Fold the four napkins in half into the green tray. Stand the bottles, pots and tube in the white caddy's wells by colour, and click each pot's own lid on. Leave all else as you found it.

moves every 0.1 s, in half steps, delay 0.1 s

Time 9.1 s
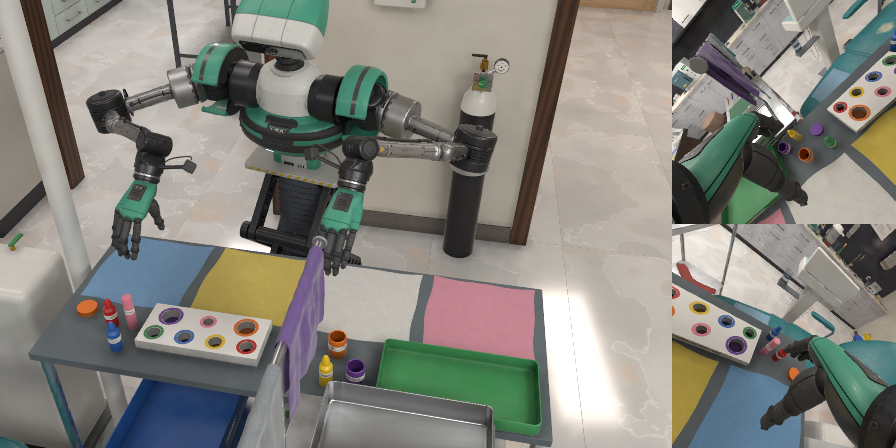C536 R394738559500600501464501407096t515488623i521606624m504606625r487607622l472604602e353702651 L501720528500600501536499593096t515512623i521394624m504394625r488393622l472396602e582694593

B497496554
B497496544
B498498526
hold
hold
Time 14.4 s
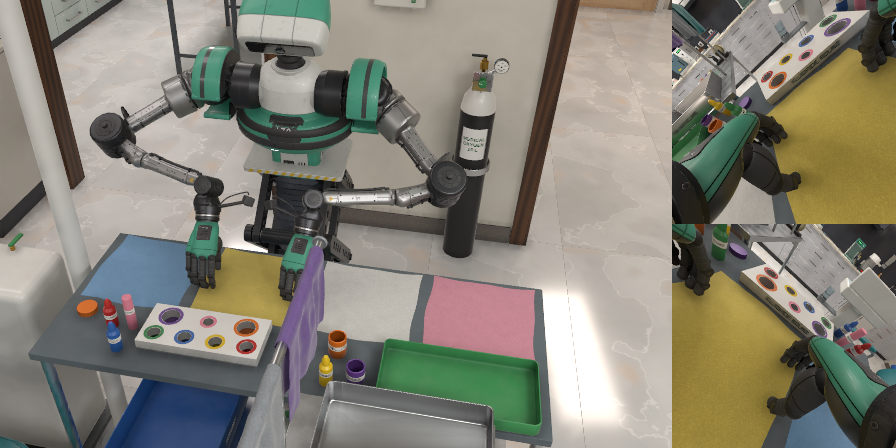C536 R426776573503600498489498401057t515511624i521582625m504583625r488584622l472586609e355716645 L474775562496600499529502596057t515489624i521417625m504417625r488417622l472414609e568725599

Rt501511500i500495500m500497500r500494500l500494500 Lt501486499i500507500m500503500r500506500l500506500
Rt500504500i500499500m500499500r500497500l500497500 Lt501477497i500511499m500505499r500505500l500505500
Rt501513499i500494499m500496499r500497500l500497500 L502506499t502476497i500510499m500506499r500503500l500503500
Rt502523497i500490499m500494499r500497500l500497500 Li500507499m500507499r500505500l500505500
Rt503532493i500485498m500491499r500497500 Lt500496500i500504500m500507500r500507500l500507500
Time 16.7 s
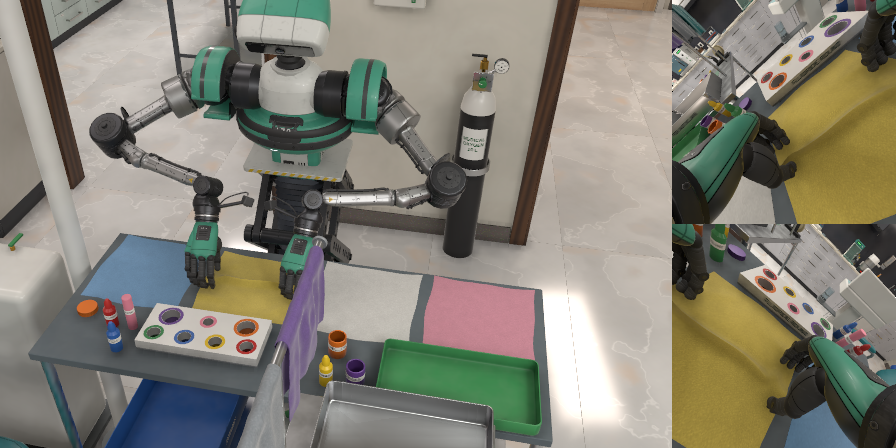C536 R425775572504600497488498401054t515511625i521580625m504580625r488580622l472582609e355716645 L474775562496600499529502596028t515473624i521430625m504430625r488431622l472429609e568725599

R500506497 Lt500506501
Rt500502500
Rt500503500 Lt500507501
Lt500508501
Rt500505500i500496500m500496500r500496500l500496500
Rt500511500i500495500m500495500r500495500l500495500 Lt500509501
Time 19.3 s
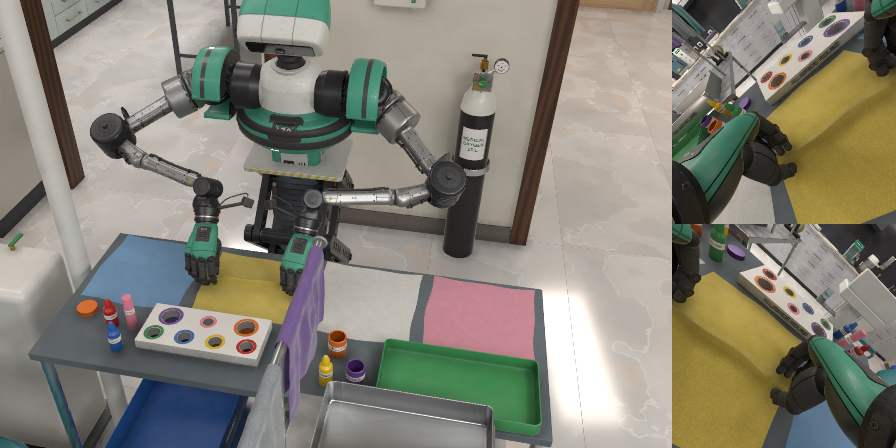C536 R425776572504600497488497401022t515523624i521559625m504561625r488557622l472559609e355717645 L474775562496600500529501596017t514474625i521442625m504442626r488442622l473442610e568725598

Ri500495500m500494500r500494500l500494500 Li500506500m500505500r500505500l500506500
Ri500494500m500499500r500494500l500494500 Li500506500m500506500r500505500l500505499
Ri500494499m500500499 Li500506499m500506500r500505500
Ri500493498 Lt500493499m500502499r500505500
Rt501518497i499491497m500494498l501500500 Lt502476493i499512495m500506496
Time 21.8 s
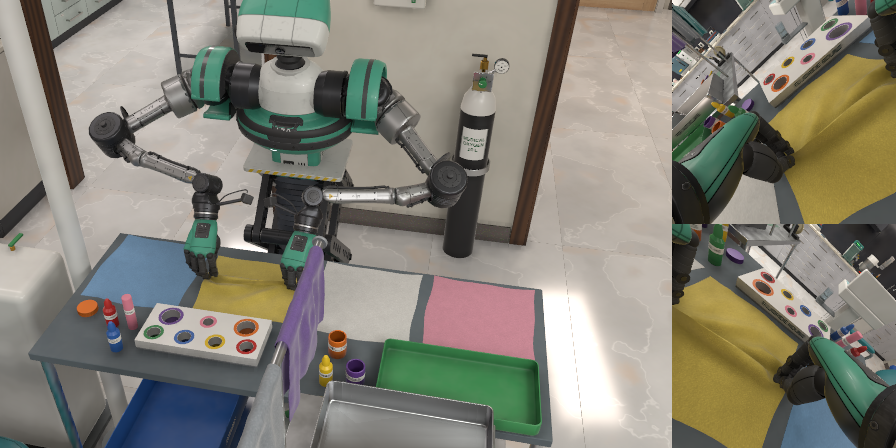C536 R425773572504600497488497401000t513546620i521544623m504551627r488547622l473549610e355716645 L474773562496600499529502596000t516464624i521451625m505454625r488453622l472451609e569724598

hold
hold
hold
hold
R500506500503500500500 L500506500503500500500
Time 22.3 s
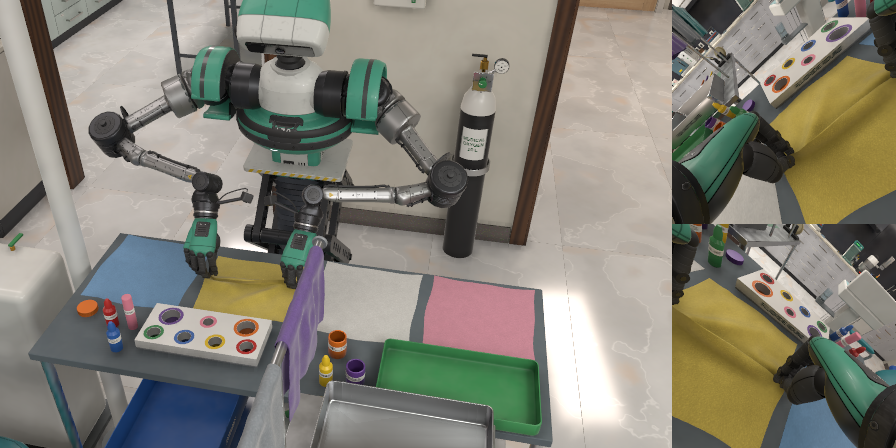C536 R425772572504600497488497401000t513546620i521544623m504551627r488547622l473549610e354715645 L474772562496600499529502596000t516464624i521451625m505454625r488453622l472451609e569724598

R500512500t507529482i496480488 L499510498t505459477
R500512497504500499500t506521489i498488493m501489493r499503500l499504500 L499512498504500499500t503467485i498518491m500506496r499496500l500497501
R499510496504500499500t504507499i499499499m500497496r500505500l500506500 L499510498t500482495i499505497m500498499r500494500l499495501
R498506494t503489504i501516503m500508498r500512500l499511500 L499506496502500499500t499501500i500490500m500487500r500489500l500488501
R498502494t503491504i501511502m499503498r500506500l500505500 L500502493t499498500i500496499m500493500r500495500l500495500
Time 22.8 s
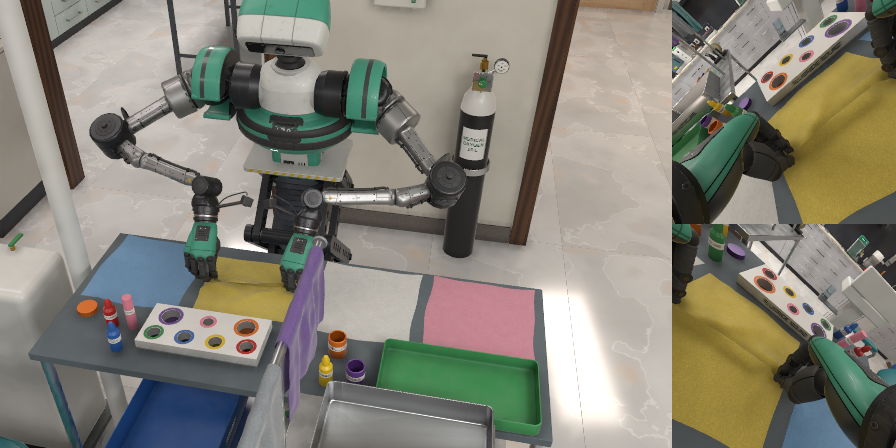C536 R425774571504600500488500401000t511546621i521546624m504553626r487551622l472553609e355716644 L474774562497600502529499596000t516462624i521447626m504450625r487449622l472447610e568724598

R499502491t504486504i501515501m500508500r500508500l500507500 L497500492t498505501i500492499m500491500r500493500l501492500
R498500490t501487501i499514499m500511500r500509500l500509500 L498500494t499511501i500489500m500490500r500491500l501491499
Rt500485500i499515500m500515500r500515500l500514500 Lt500515500i500486500m500486500r500486500l499486500
Rt500487500i499511500m500513500r500513500 Lt500514500i500486501m500487501l500489500
Rl501510500 L500500500i500488501r500490500l500491500
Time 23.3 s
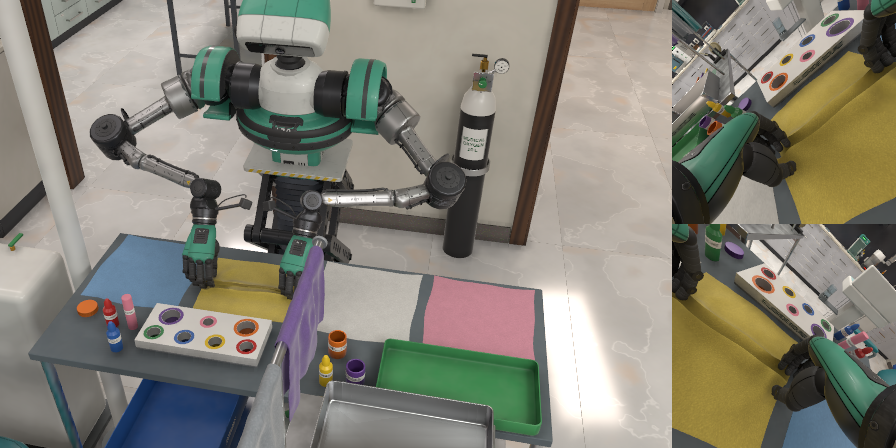C536 R425775570504600500488501401024t515528624i521568625m504567625r487566622l472567610e356716643 L474774560497600502529499596022t515472624i521435625m504434625r487435622l472433609e568724598

Li500494500m500496500
Li500499500r500497500
Li500501500
R500498500 L500498500i500502500
R500490500 L500490500
R500480500t500501500m500499500l500499500 L500480500t500499500i501500500r500501500l500501500
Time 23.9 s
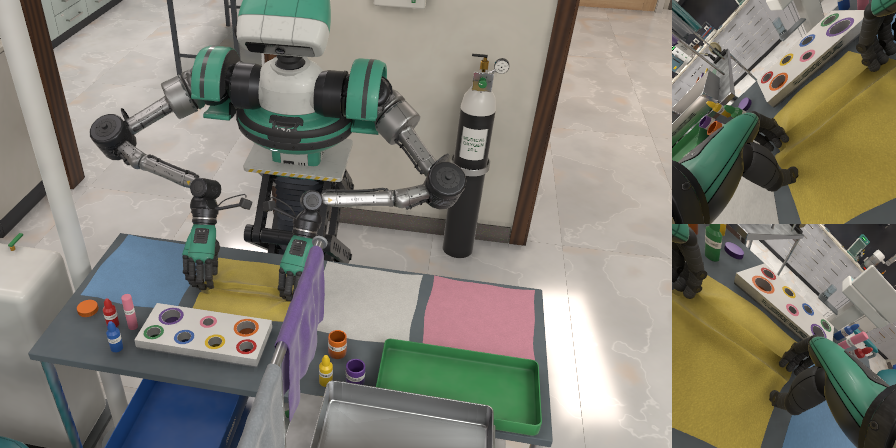C536 R425775570504600500488501401039t515520625i521574625m504574625r487574622l473577610e356716643 L474775560497600502529499596040t515481624i521425625m504426625r487425622l472424609e567724598

R500472500 L500472500i500501500m500501500
R501470502i500499500r500499500 L500470500i499500500m500499500r500501500
R501470502498500501500 L501472502i500501500m500501500
R500476500 L501476502498500501500
R500486500 L500486500
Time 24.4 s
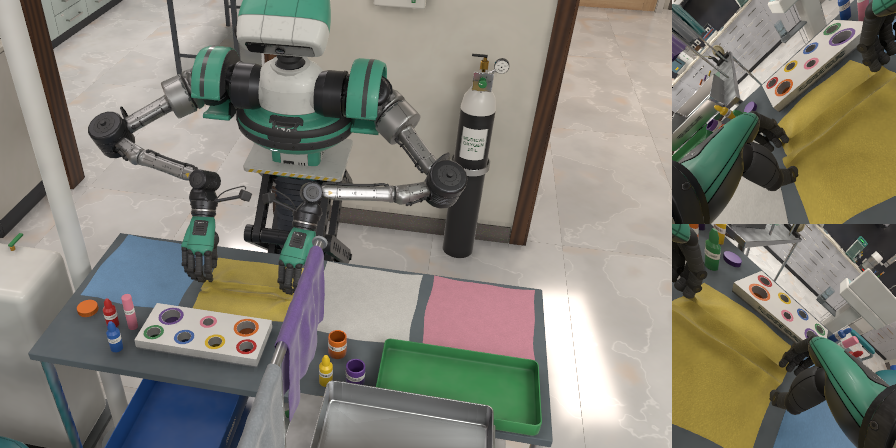C536 R425768570503600500488500401038t515521625i521573625m504573625r487574622l473576610e355714643 L474768560497600502529499596039t515480624i521426625m504426625r487426622l472425609e568723597

L500494500
hold
hold
B499500500
L500500500 B490500500
B475500501
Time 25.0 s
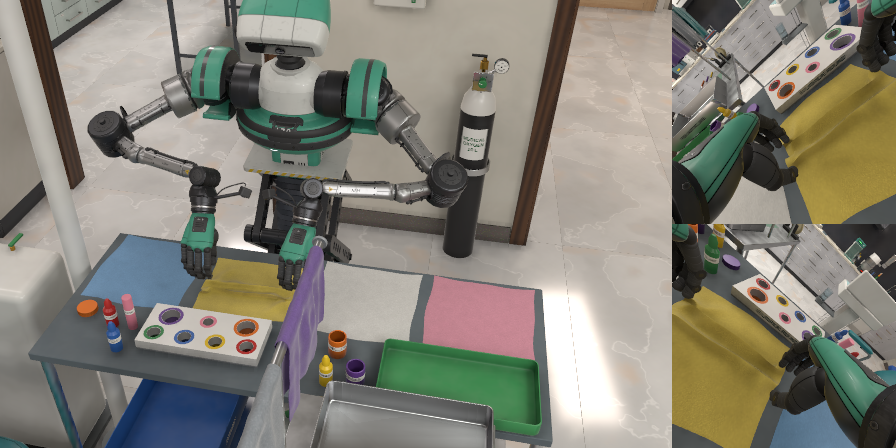C536 R425766570503600499488500401037t515521625i521573625m504573625r487573622l473576610e355714643 L474766560496600501529500596038t515480624i521427625m504427625r487427622l472425609e568722597

B463500501
R505492514497500500500 B459499501
B466499501
R498502497 B481500500
hold
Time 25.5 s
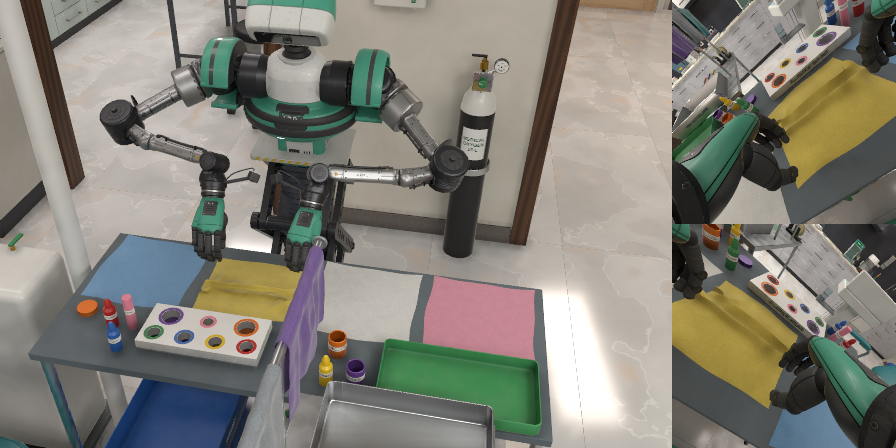C536 R429765588503600498489499401037t515521625i521573625m504573625r487573622l473576610e358714659 L478765578496600500529501596038t515480624i521427625m504427625r487427622l472425609e571722613

hold
hold
hold
hold
hold
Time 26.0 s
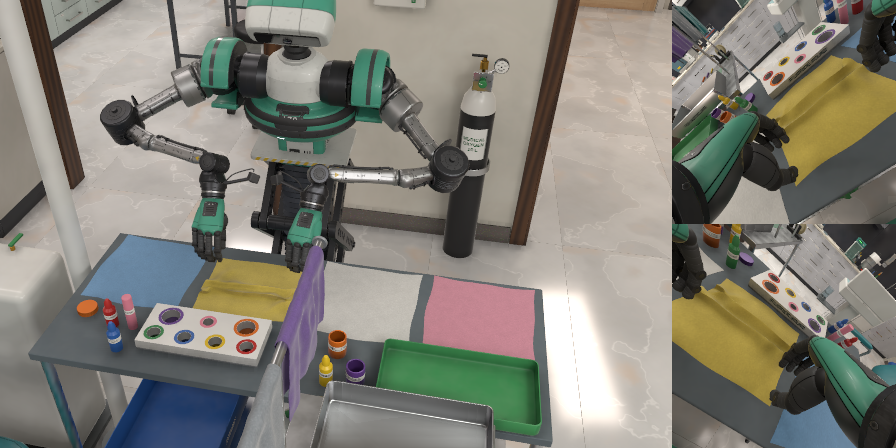C536 R428766587503600499489500401037t515521625i521573625m504573625r487573622l473576610e358714660 L478766577497600501529500596038t515480624i521427625m504427625r487427622l472425609e572722614

hold
hold
hold
hold
R501508502t500505500i500497500m500496500r500495500l500498500 L500510503t500495500i500504500m500504500r500505500l500504500
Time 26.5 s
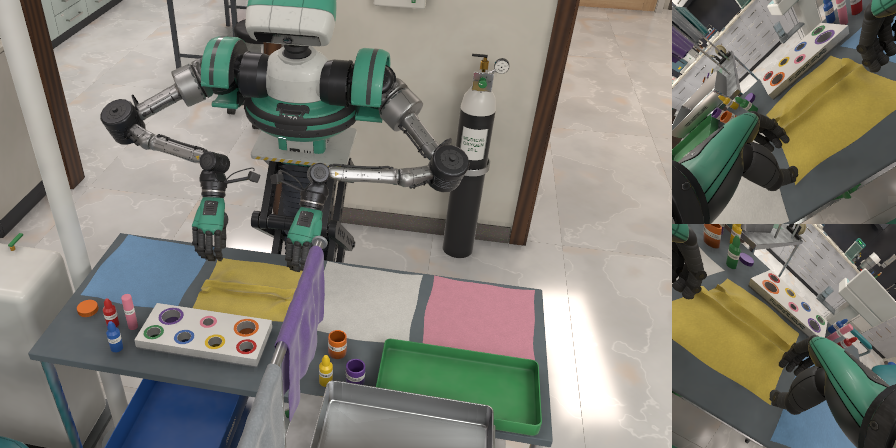C536 R428766587503600499489500401037t515521625i521573625m504573625r487573622l473576610e358714660 L478766578497600501529500596038t515480624i521427625m504427625r487427622l472425609e572722614

R500520500i500493500m500493500l500494500 L500522500t500492500i500507500m500507500l500507500
R500528500t500505500i500491500m500493500r500494500l500490500 L499528498t500498500i500502500m500501500r500505500l500505500
R500528500t500505500i500496500m500495500r500494500l500490500 L499526498t501490498i499505499m500502500r500505500l500505500
R500524500t500505500i500496500m500495500r500494500l500495499 L500524500t500498500i500502500m500502500r500502500l500502500
R500520500t500505500i500496500m500495500r500495500l500497499 L500520500t500497500i500504500m500505500r500506500l500506500
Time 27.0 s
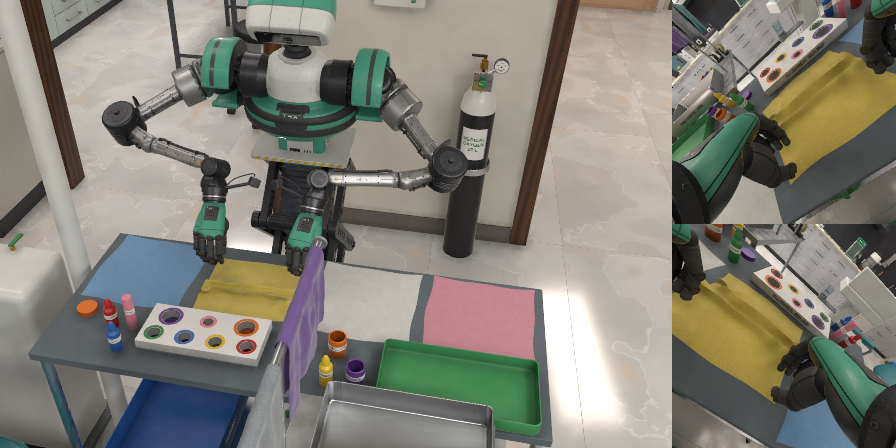C536 R428771587503600499489500401023t515527625i521565625m504566625r487566622l473566610e359716661 L477771578497600501529500596026t515473624i521432625m504431625r487433622l472431609e571724615

R500514500t500502500i500498500m500499500l500499500 L500514500t500498500i500503500m500505500
R500510500t501511497i500495499m500497499 L500510500t500497500i500504500m500505500
R500508500t500502500i500499500m500499500 L500508500t500495499m500501500
R500508503t500507498i500497499m500498499 L500508503t502479493i500511497m500505498
R500504507t501514495i500493498m500496499 L501504509t500501500i500501500m500501500
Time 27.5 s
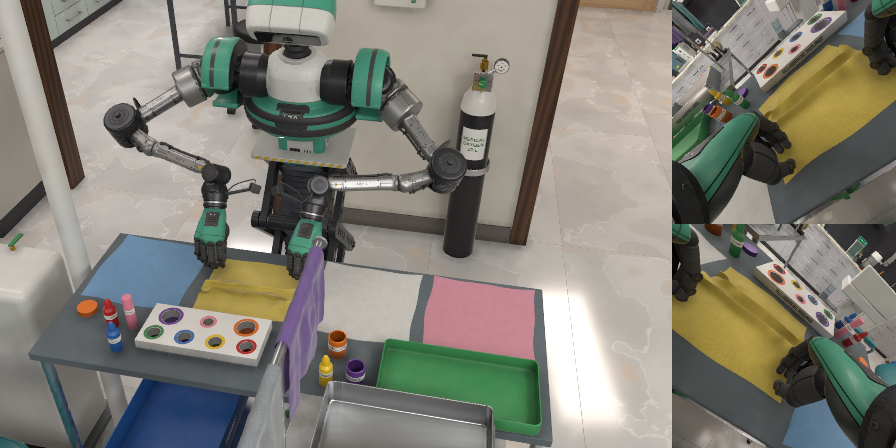C536 R429775587503600499489500401009t516536623i521559625m504561625r487561622l473563609e359717661 L477775578496600501529500596015t515467624i521438625m504438625r487439622l472437609e571725616

R502500513t499497501i500501501m500500501 L503502515t501491497i500505498m500504499r500504500l500504500
R503500515 L504500517t499510504i500496502m500500501r500500499l500499500
R504500517m500502501 L504502517t500498500i500501500m500501500r500503500l500503500
R504502517 L504502517t499508503i500497502m500500501r500498500l500498500
R504502517 L504502519
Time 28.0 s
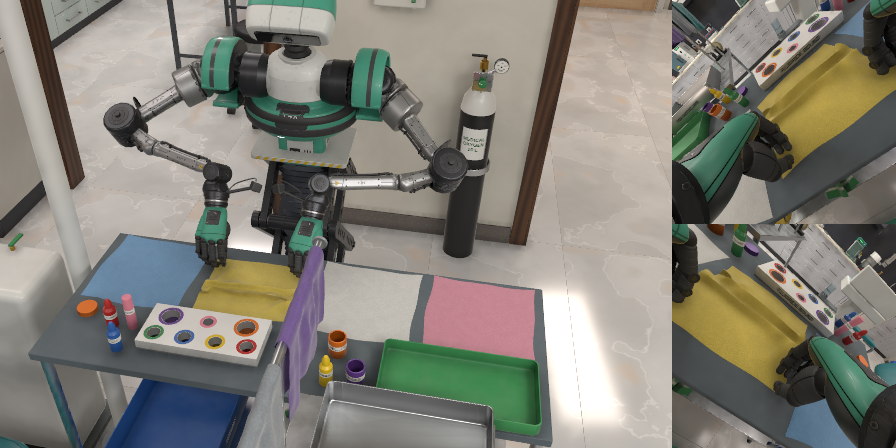C536 R429775589503600499489499401011t515535624i521560626m504562626r487561622l473563609e359717663 L478775580496600501529500596006t516462623i521442625m504439625r487441621l472438609e572726617

R503502518 L504502519
R504502519m500498499 L504504519t500502500i500499500
R505502518m500497499 L504504519m500504499
R504502517 L505504521
R504502517 L505504518
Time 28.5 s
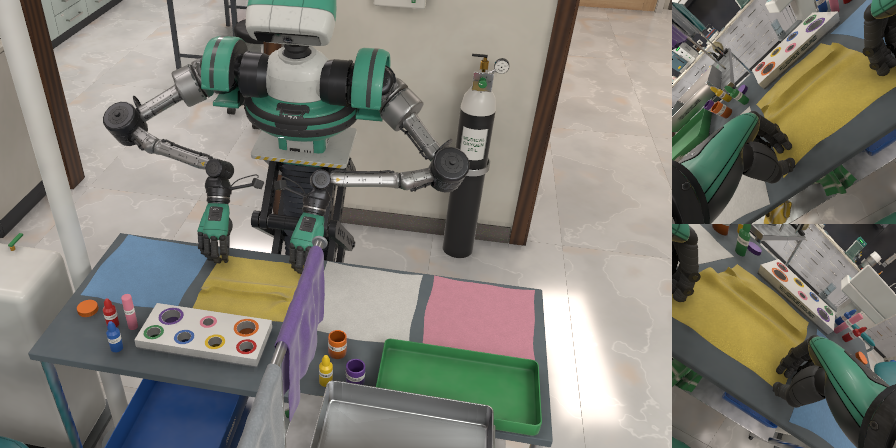C536 R430776594503600499489499401013t515533625i521560626m504562625r487561622l473563609e358718664 L479775585496600500529501596013t515467624i521440626m504437626r487439622l472437609e573726619

R504502517m500498500 L505504518m500504499
R504502517 L504504519
R504502517m500501500 L504502519
R501502512i500497499 Li500502499m500501500
Lm500498500
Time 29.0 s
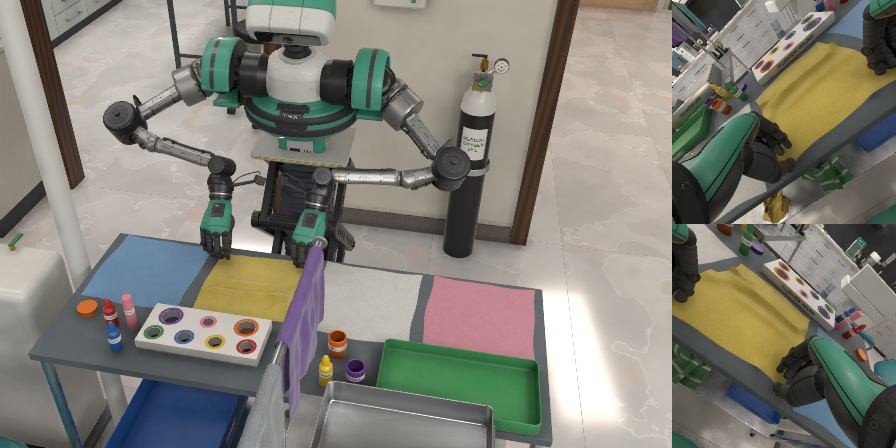C536 R431775597503600499488499401013t515533625i521563626m504559625r487561622l473563609e358718666 L480775588496600500529501596012t515466624i521437626m504441625r487439622l472437609e575726620

Ri501497498 Li500504498
R501502502i501497499 L501502502i500503499
Li500503499
Ri500501501 Li500500501m500499501
R500502500504500499500t501499500 L500502500503500498500i500499501
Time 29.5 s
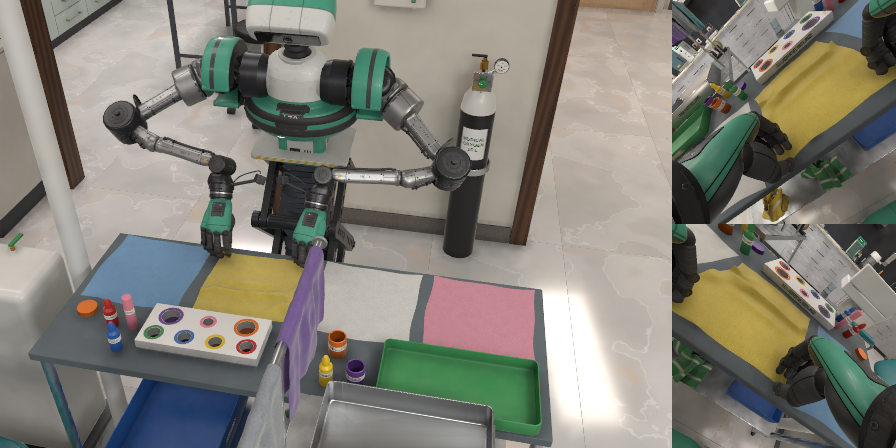C536 R431776598503600499488499401011t515534624i522559625m504561625r487561622l473563609e358718666 L480775590496600501529500596011t515466624i521441625m504440625r487439622l472437609e575726620

R500502500509500499500i499501500 L500502500506500498500e496494491
R501502502e500494493 L501504502506500498500
R502504506 L502504506i500498500
R502504510m500498500 L501504509
R502504513 L502504510
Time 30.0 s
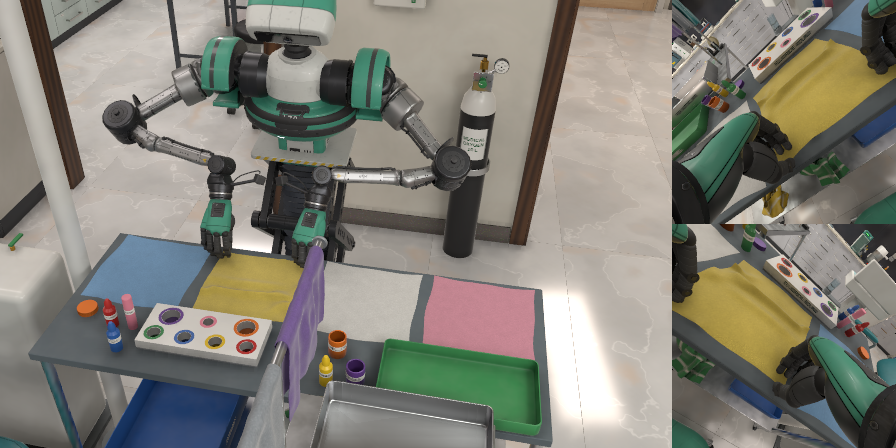C536 R431775599504600502489503401013t515533624i521560625m504562625r487561622l473563609e358717665 L480775590498600504529497596012t515467624i521440625m504439625r487439622l472437609e574725619

R502504513m500497500 L504504512
R502504513 L502506513m501502500
R504504512m501496500 L502506513i500501500m501503500
R504504512 L502506513
R504504512m501496500 L502506513m500505499
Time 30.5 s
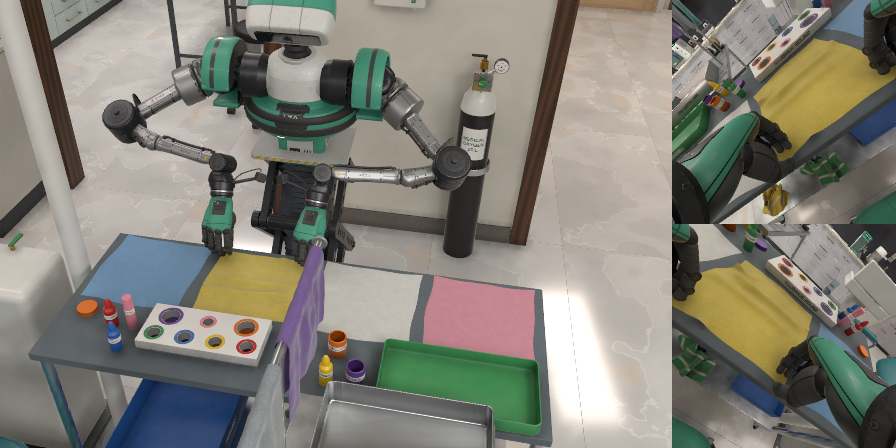C536 R431775601504600502489502401013t515533624i521560625m504562626r487561622l473563609e357717666 L480775592498600503529497596014t515467624i521439625m504436626r487439622l472437609e575725620

R502504513m500496500 L502506513m500506499
R502504513 L502506513m500506499
R502506513 L502506513m500506499
R504506512m500496499 L502506513
R504506512 L504506512
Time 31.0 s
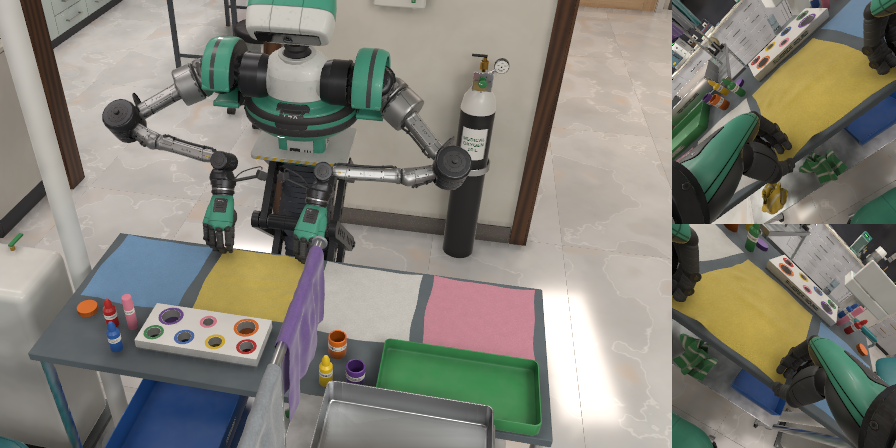C536 R432775603504600502489502401013t515533624i521560625m504561626r487561622l473563609e357717667 L481775594497600504529497596013t515467624i521440625m504439626r487439622l472437609e575726620

R503506515m500496498 L504504512
R502506513 L504504512m500503499
R501504509 L502504510
hold
Rm500502501 Lm500498500
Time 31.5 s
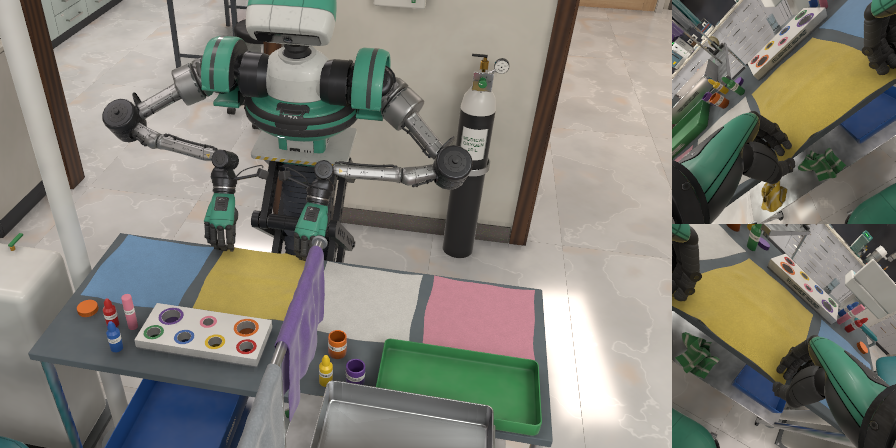C536 R432775606504600502489503401012t515533624i521562625m504557624r487561622l473563609e357717668 L481775596498600504529497596012t515467624i521438626m504442625r487439622l472437609e576726621

Rm500503501 Lm500497501
R501502502m500504501r500501500 Lt500501500m500496501r500499500l501499500
R501492502498500501500 L500494503498500501500
R500482500496500501500t500498500i501500500m500504500r500502500l500502500 L500484500496500501500t500502500i500501499m500497500r500498500l500498500
R498476494 L498476494496500501500i500499500r500498500
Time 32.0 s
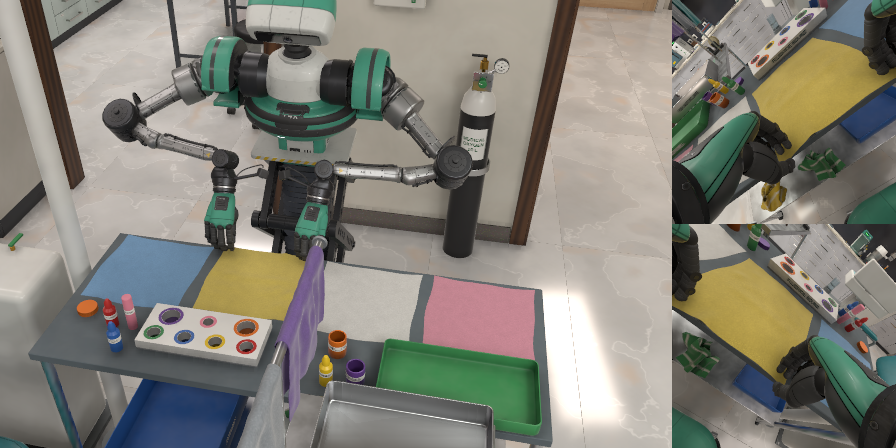C536 R433775606504600502489503401013t515533624i521561625m504561625r487562622l473563609e357717668 L481775597497600504529497596014t515468624i521439626m504439625r487438622l473437609e576726621

R498478490496500501500t500497500i500503500m500503500r500502500l500503500 L498476490496500501500t500502500i500497500m500498500r500497500l500497500
R496482481t500496500i500504500m500503500r500503500l500503500 L496482481t500503500i500496500m500497500r500497500l500497500
R494486470t500497500 L494486470498500501500
R492488457t500495500i500505500m500504500r500505500l500505500 L490488458t500505500i500495500m500495500r500495500l500495500
R490490448t500498500i500502500m500502500r500503500l500503500 L488490448t500503500i500497500m500498500r500498500l500497500
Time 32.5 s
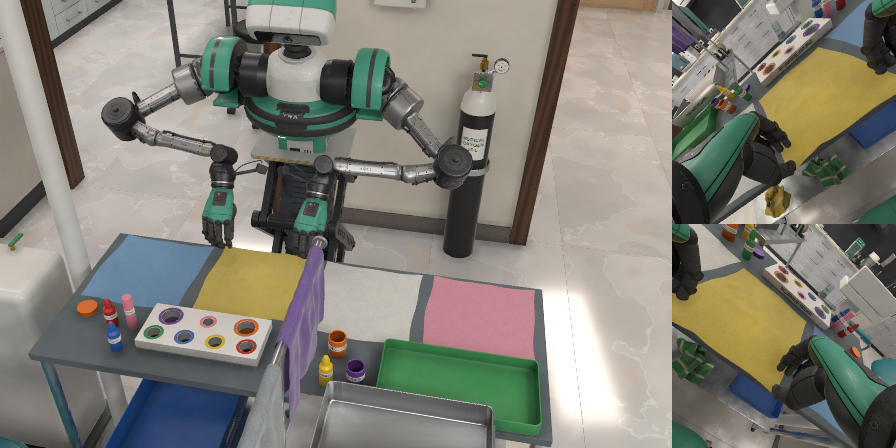C536 R432770603503600499488499401021t515529624i521565625m504565625r487565622l473567609e357716667 L481770593497600500529501596020t515471624i521436625m504435625r487435622l472433610e576725620

R488494445t500495500i500505500m500506500r500506500l500506500e506494477 L487494443t500506500i500494500m500494500r500494500l500494500
R488496445t500498500i500502500m500502500r500502500l500502500e506494477 L488496445t500502500i500498500m500498500r500498500l500498500
R489498446497500500500t500494500i500506500m500506500r500505500l500505500e507498478 L489498446t500506500i500494500m500494500r500494500l500495500
R488502448t500497500i500502500m500502500r500502500l500502500e508502480 L490502448t500502500i500498500m500498500r500498500l500498500e486494483
R488506452t500495500i500505500m500505500r500505500l500505500e511502480 L491506452t500505500i500495500m500495500r500495500l500495500
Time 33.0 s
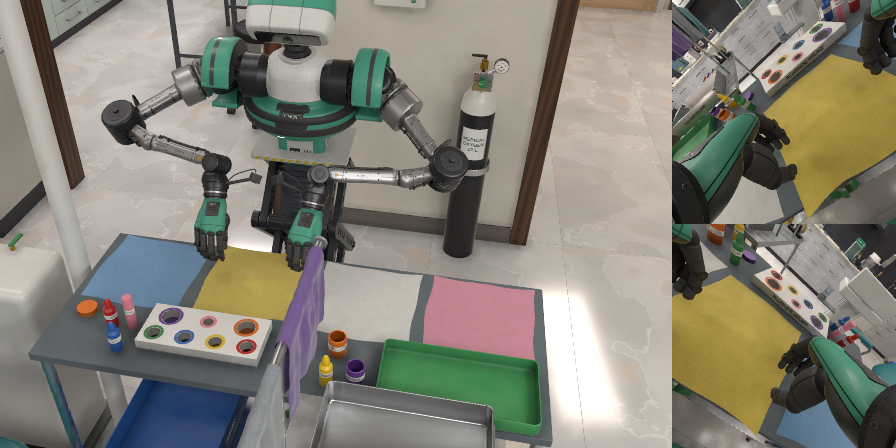C536 R429769589503600499489500401031t515524624i521570625m504570625r487571622l473573609e359715661 L478768580496600501529501596032t515476624i521430625m504430625r487429622l472427610e571724615

R489506456t500498500i500502500m500502500r500502500l500502500 L491508455t501502500i500498500m500498500r500498500l500498500
R493510466t500497500i500503500m500503500r500503500l500503500 L493510466t501503500i500497500m500497500r500497500l500497500
R496512476 L496512476
R497516485 L495516486
R497518492 L499520491t500501500
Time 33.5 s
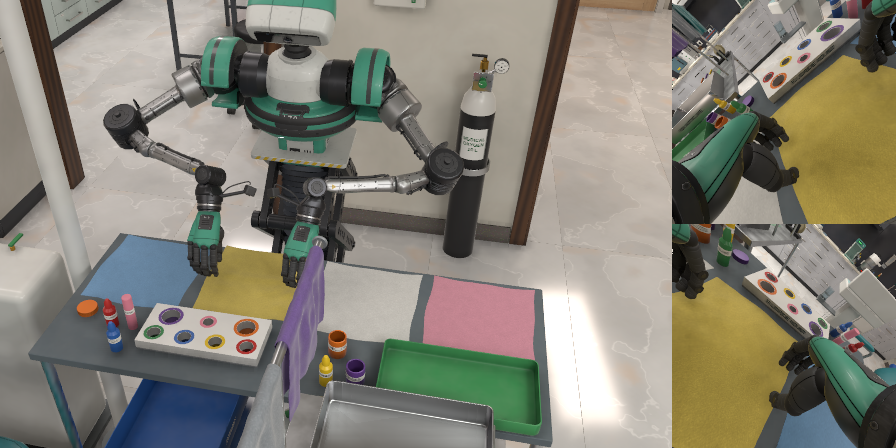C536 R426771577503600498489499401043t515518624i521576625m504576625r487577622l472579610e361716657 L475771568496600501529500596043t515482624i521424625m504424625r487423622l472421610e568724613

R499514498 L500514497
hold
hold
hold
hold
R500506497 L499506498
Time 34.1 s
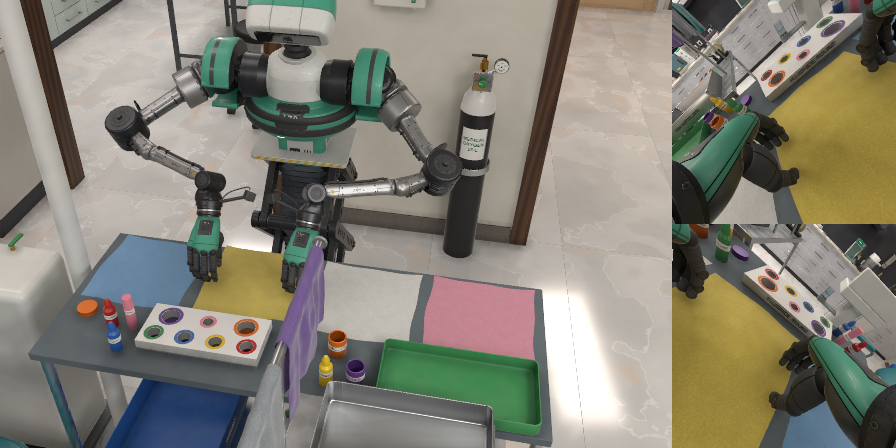C536 R426774576503600498489499401044t515518624i521576625m504577625r487577622l472579610e361717657 L475774567496600500529501596044t515482624i521424625m504423625r487423622l472421610e567725613

R499512496501502502500 L499510498
R499512496 L499510498
R499506498 L499508498
L500504500
Rt500504500i500497500m500497500r500497500l500499500 Lt500497500i500502500m500503500r500503500l500501500
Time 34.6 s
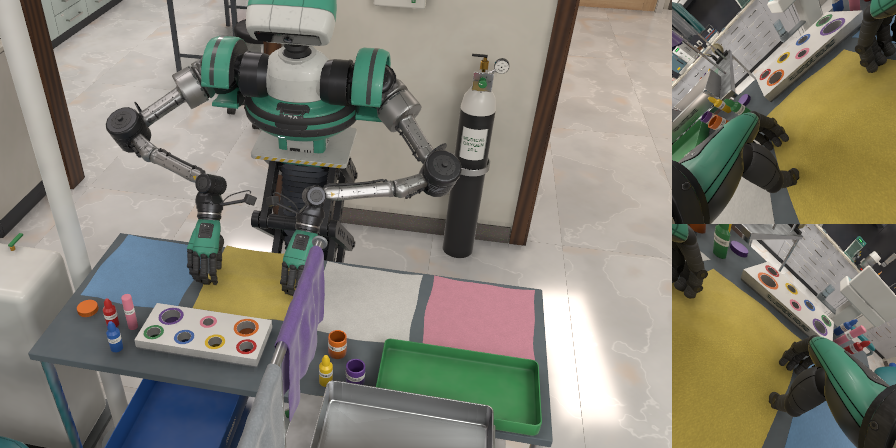C536 R426776576503600499488499401044t515517624i521576625m504576625r487577622l472579610e362718656 L475775566496600500529501596045t515483624i521424625m504424625r487423622l472421610e567725613

R500504497t500506500i500495500m500495500r500494500l500496500 L500504497t500495500i500505500m500505500r500505500l500503500
R498502494i500495500 L499504496r500505500
R497504492t500501500i500495500m500495500r500494500l500496500 L500504493t500495500i500504500m500505500r500505500l500503500
R498504490i500495500m500495500r500494500l500496500 L499504491497500500500t500499500i500504500m500505500r500505500l500503500
R498504490i500495500m500495500r500494500l500496500 L499504488i500504500m500505500r500505500l500503500
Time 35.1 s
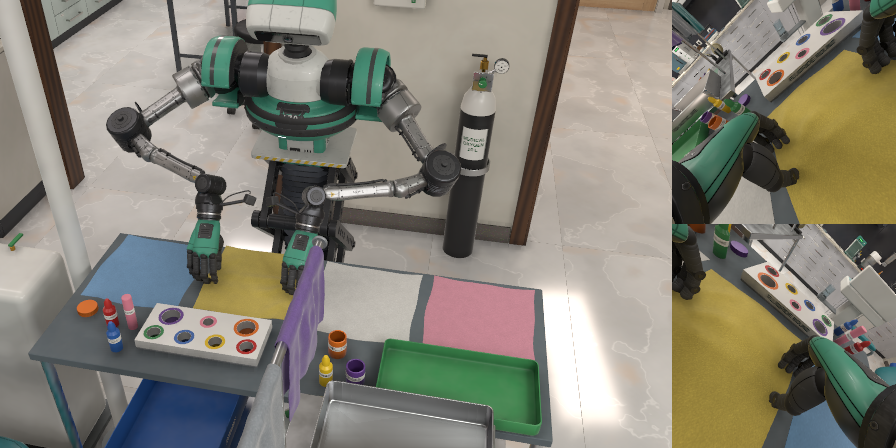C536 R426776575503600499488499401037t515517625i521569625m504570625r487569622l472574610e362718656 L475775566496600500529501596039t515483625i521429625m504429625r487430622l472425610e567726613

R499504491i500495500m500495500r500494500l500496500 L500506490i500504500m500505500r500505500l500504500
R497504492t501503500i500495500m500495500r500494500l500495500 L500506490t500497500i500504500m500505500r500505500l500504500
R496504491i500495500m500495500r500494500l500495500 L500506490500500500500t500497500i500504500m500505500r500505500l500505500
R498504490i500495500m500495500r500494500l500494500 L499506488i500504500m500505500r500505500l500506500
R498504490i500495500m500495500r500494500l500494500 L499504488i500504500m500505500r500505500l500506500
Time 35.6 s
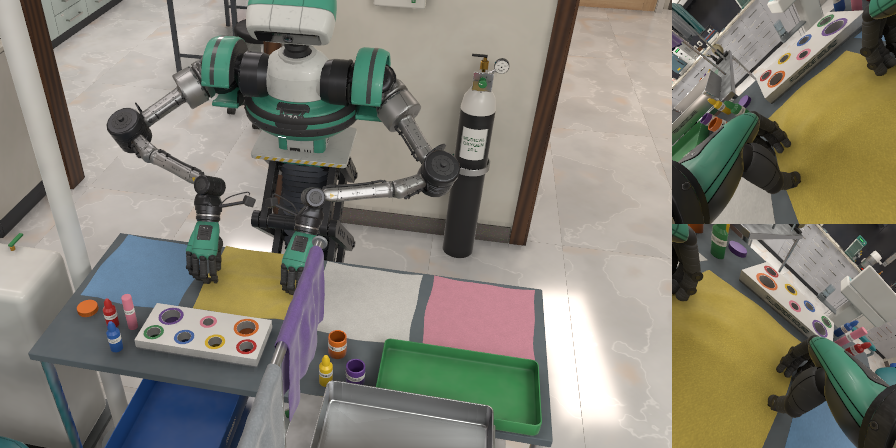C536 R426776574503600499488499401034t515513625i521561626m504562625r487559622l472567610e363718655 L474775564496600500529501596037t515489625i521436625m504437625r487438622l472431610e566726612

R496504491i500494500m500495500r500494499l500494500 L499504488i500504500m500505500r500505500l500506500
R496504491i500494500m500495500r500494499l500494500 L500504490i500504500m500505500r500506500l500506500
R496504491i500494500m500495500r500494500l500494500 L499504491i500505500m500505500r500506500l500506500
R498504490i500494500m500495500r500495500l500494500 L499504491i500505500m500505500r500506500l501507499
R498502490i500494499m500495500r500496500l501494500 L499504491i500505500m500505500r500506500l501507499
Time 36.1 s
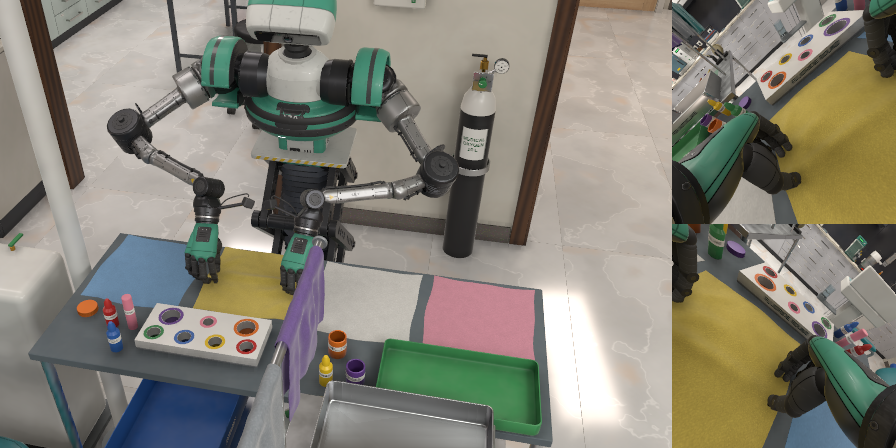C536 R425776572503600499488499401025t515513625i522553626m504554625r487550622l472557610e363718654 L474775562496600500529501596030t515489625i521443625m504445626r487447622l472442610e565726612

Ri499494498m500495500l501494499 L499504491i500505500m500506500r500505500l500506500
R498504494m500495500l500495499 L500504493i500505500m500506500l500504500
Rt501525496i499491497m500497498 Li500505500l500504500
Rt503542488i498484492m500493495l500499500 Li500506499
Rt505552477i497479487m501489493 Lt501474495i499510496m500505497
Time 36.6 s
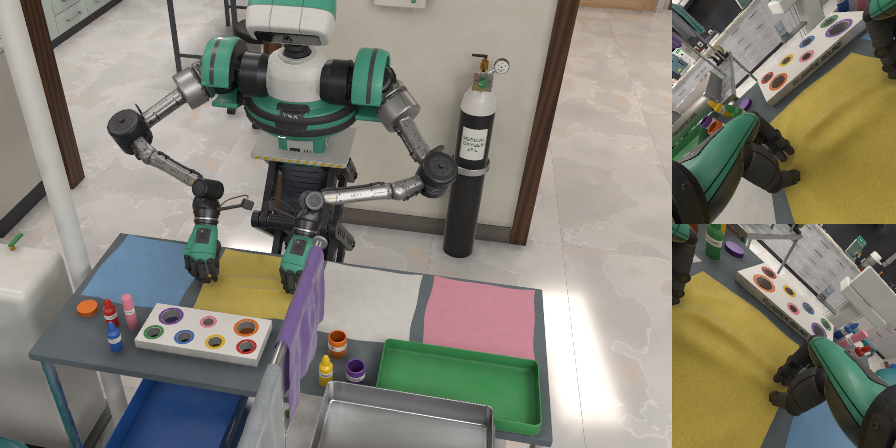C536 R425776570503600499488499401003t516527624i521542623m504547624r487547622l472549609e364718653 L474775561496600499529502596019t516485625i521450626m504453626r487453622l472450609e565726611

Rt505541479i497482489m501489495 Lt503458487i498517492m501510494
Rt505541479 Lt505451478i497520488m502512492
Lt504460480i497520488m501508495
Rt506541478i497480488 Lt505460480i497522488
Lt505460479
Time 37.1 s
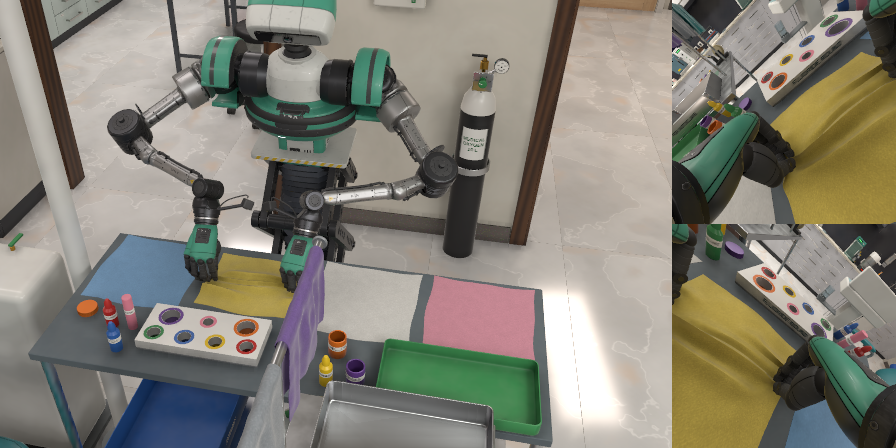C536 R425776570503600499488499401000t515533623i521544623m505543623r487547622l472549609e364718653 L474775561496600499529502596000t516468623i521455624m504458623r487453622l472451609e565726612

Lt505460478
Lt505459478
hold
R500500500 L502502499
R500492500 L502494499
R499484498 L500484497
R499476498 L500476497
R498472501 L500472500
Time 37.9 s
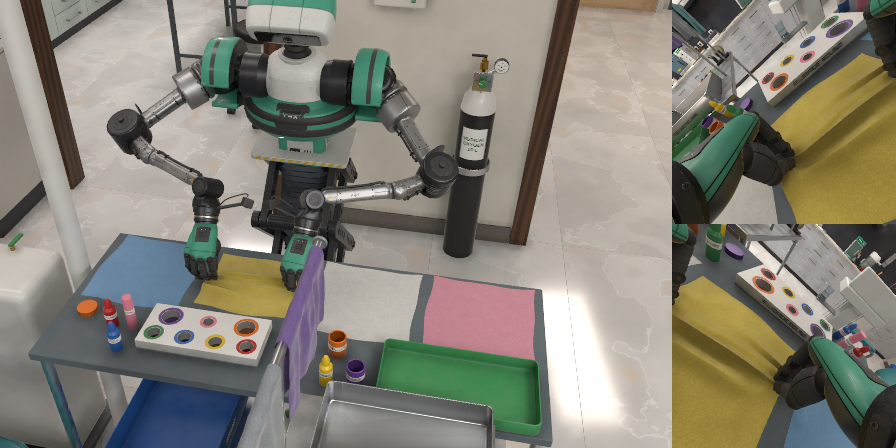C536 R425774570503600499488499401000t515534623i521545624m505542623r487547622l472549609e364718653 L474774561496600500529501596000t516467623i521454624m505457623r487453622l472451609e565725611

R498468501 L503468500
R498464501e493482497 L502464499
R500462500e493480497 L502462499e503482490
R500462500502500499500 L500462500e500480490
R500458500 L500458500
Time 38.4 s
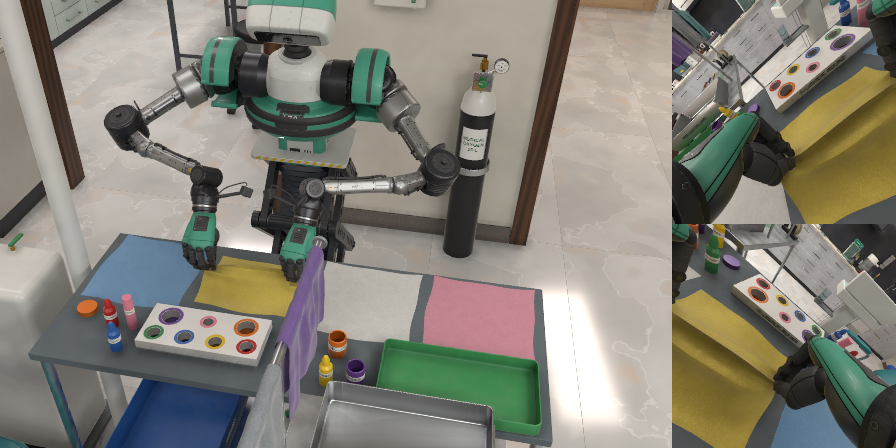C536 R425767570503600498488499401000t515535623i521545624m505542623r487547622l472549609e362714653 L474766561496600499529502596000t516467623i521454624m505457623r487453622l472451609e565722610

R498458501 L500458500
R498458501 L502458499
R501458502 L502458499
R500458500 L500458500
R500460500 L500460500
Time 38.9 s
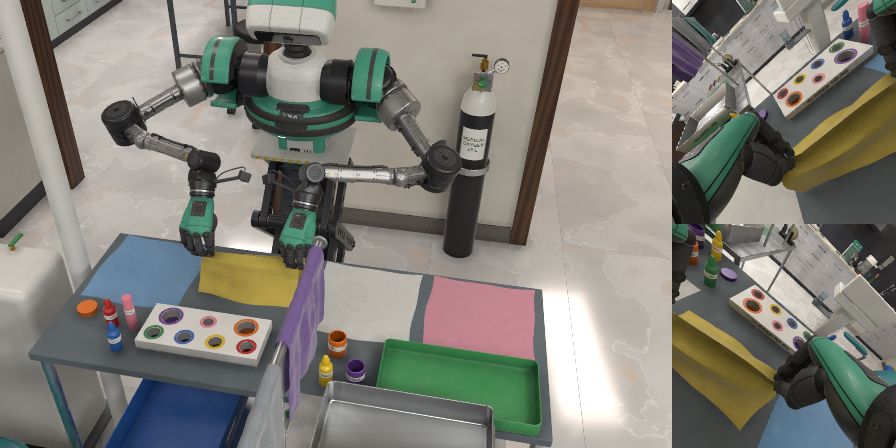C536 R425756570503600499488499401000t515535623i521545624m505542623r487547622l472549609e362710652 L474756561496600500529502596000t517467623i521454624m505457623r487453622l472451609e565718608

R498464501 L500464500502500499500
R501466502 L500466500
R501470502 L500470500
R501474502 L500474500
R500476500502500499500 L500476500
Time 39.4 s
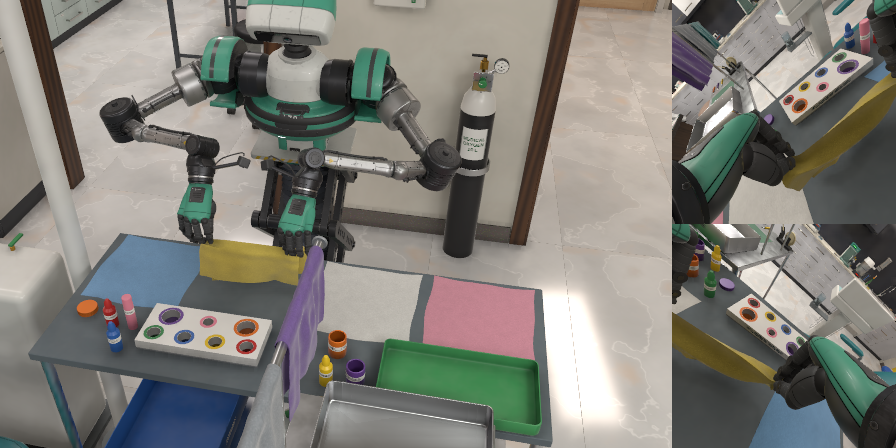C536 R425746571503600499488499401000t515535623i521545624m505542623r487547622l472549609e361708651 L474746560497600500529501596000t517467623i521454624m505457623r487453622l472451609e564716606

R500482500 L500482500
hold
hold
hold
hold
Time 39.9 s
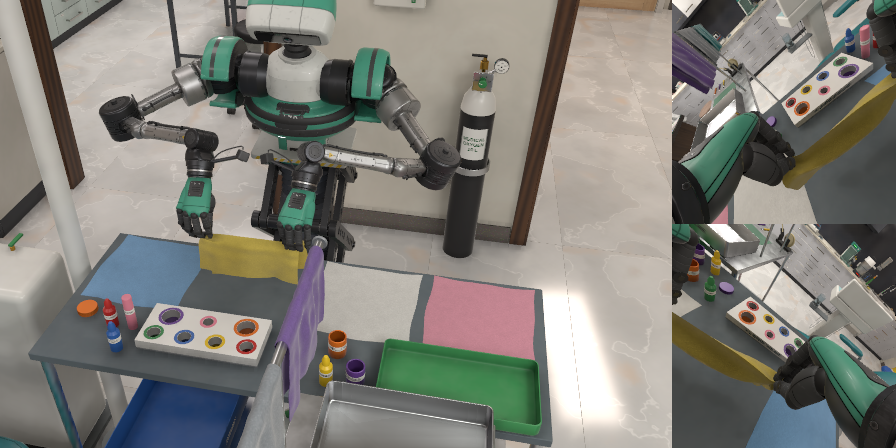C536 R425742571504600500488500401000t515535623i521545624m505542623r487547622l472549609e361706650 L474742560497600500529501596000t517467623i521454624m505457623r487453622l472451609e563714605

hold
hold
hold
hold
hold
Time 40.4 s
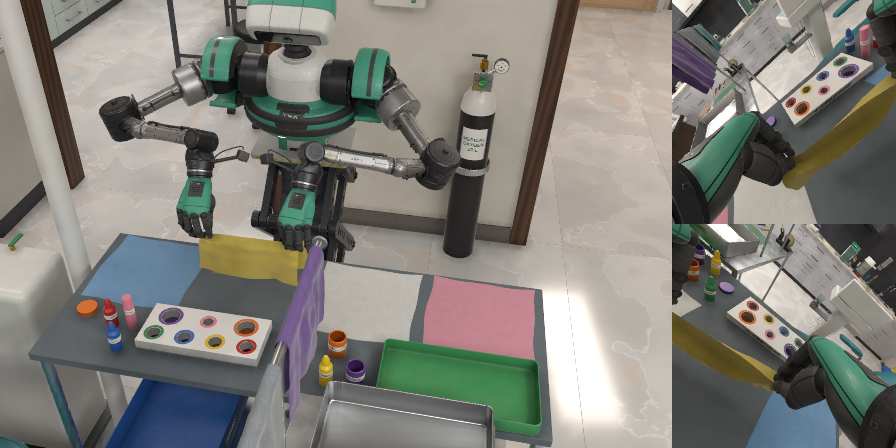C536 R425742571504600500488500401000t515535623i521545624m505542623r487547622l472549609e361706650 L474742560497600500529501596000t517467623i521454624m505457623r487453622l472451609e563714605

hold
hold
hold
hold
hold
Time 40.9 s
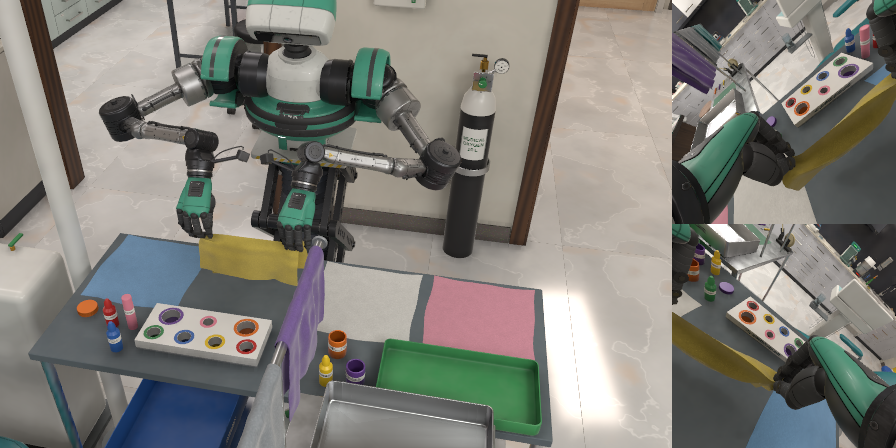C536 R425742571504600500488500401000t515535623i521545624m505542623r487547622l472549609e361706650 L474742560497600500529501596000t517467623i521454624m505457623r487453622l472451609e563714605

hold
hold
hold
B500501500
B501505500
B502512500
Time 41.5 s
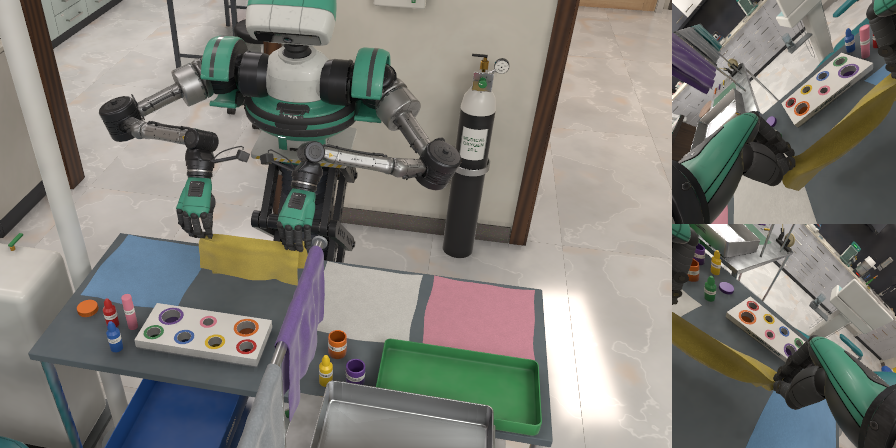C536 R425742571504600500488500401000t515535623i521545624m505542623r487547622l472549609e362706650 L474742560497600500529501596000t517466623i521454624m505457623r487453622l472451609e564714605

B503521500
L508500497501500502500 B504529500
L509500499 B505537500
B506543500
B507550500
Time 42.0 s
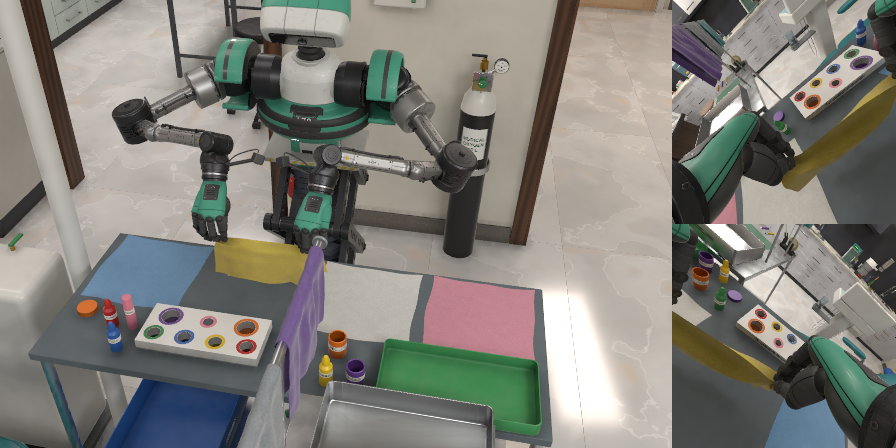C536 R434742567504600500488500401000t515535623i521545624m505542623r487547622l472549609e373706646 L483742557497600500529501596000t517466623i521454624m505457623r487453622l472451609e575714601

B508555500
B508560500
B509564500
B509568500
B510570500
